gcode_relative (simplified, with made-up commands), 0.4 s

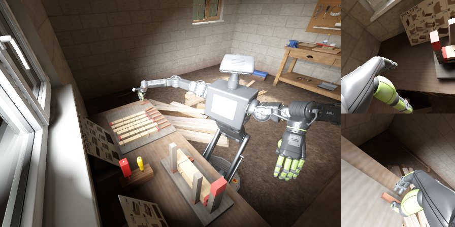R 166 -837 85, -1 0 -100, -26 -97 0, 23, tips 15 28 124, 23 66 126, 6 66 125, -10 40 66, -21 39 60. L 384 381 362, 0 0 -100, -97 -26 0, 96, tips 15 12 123, 21 -106 124, 4 -106 125, -13 -107 122, -28 -104 102. Base. Camera 940 351 896, -57 -57 -59, -69 72 -3

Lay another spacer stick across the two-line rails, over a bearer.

T1 G91 G1 X-6.0 Y-5.1 Z-12.0 A0.5 B-0.2 C-0.9 S23.4
T2 G91 G1 X0.1 Y-0.1 Z0.0
